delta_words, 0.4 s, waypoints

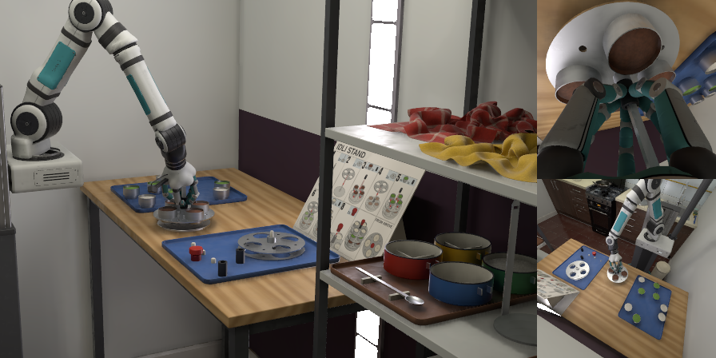R -248 624 2235, 8 86 50, 13 -51 85, 22, tips 0 -13 145, 16 -3 145, 12 19 149, -13 17 148, -15 -2 146. Base. Camera 707, 0 24 97, 100 -2 0

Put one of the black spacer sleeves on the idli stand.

R down 1 away 2 tipaway 0 open 4t500497500i503499500m502502499r499502499l497499500 B500500500
